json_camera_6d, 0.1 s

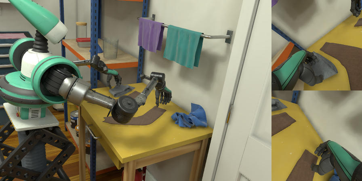R 143 75 1436, -8 92 38, 53 -29 80, 36, tips 15 21 124, 21 72 125, 4 72 125, -12 73 122, -28 75 110. L -142 -33 1614, 7 88 47, -84 31 -46, 48, tips 15 -16 124, 21 -78 125, 4 -79 126, -12 -79 122, -28 -81 110. Base. Camera 1515, 7 -92 -38
{"right": {"position": [0.143, 0.075, 1.436], "rotation": [-0.844, -0.265, 0.466, 0.531, -0.286, 0.798], "gripper": 0.036, "thumb": [0.015, 0.021, 0.124], "index": [0.021, 0.072, 0.125], "middle": [0.004, 0.072, 0.125], "ring": [-0.012, 0.073, 0.122], "little": [-0.028, 0.075, 0.110]}, "left": {"position": [-0.142, -0.033, 1.614], "rotation": [0.545, 0.358, -0.758, -0.836, 0.306, -0.456], "gripper": 0.048, "thumb": [0.015, -0.016, 0.124], "index": [0.021, -0.078, 0.125], "middle": [0.004, -0.079, 0.126], "ring": [-0.012, -0.079, 0.122], "little": [-0.028, -0.081, 0.110]}, "base": [0.000, 0.000, 0.000]}

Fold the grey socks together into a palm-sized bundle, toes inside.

{"right": {"position": [0.143, 0.075, 1.436], "rotation": [-0.844, -0.265, 0.466, 0.531, -0.286, 0.798], "gripper": 0.035, "thumb": [0.015, 0.022, 0.124], "index": [0.021, 0.072, 0.125], "middle": [0.004, 0.072, 0.125], "ring": [-0.012, 0.073, 0.122], "little": [-0.028, 0.075, 0.110]}, "left": {"position": [-0.148, -0.018, 1.611], "rotation": [0.529, 0.362, -0.767, -0.845, 0.303, -0.440], "gripper": 0.048, "thumb": [0.015, -0.016, 0.124], "index": [0.021, -0.078, 0.125], "middle": [0.004, -0.078, 0.125], "ring": [-0.012, -0.078, 0.122], "little": [-0.028, -0.081, 0.110]}, "base": [0.000, 0.000, 0.000]}
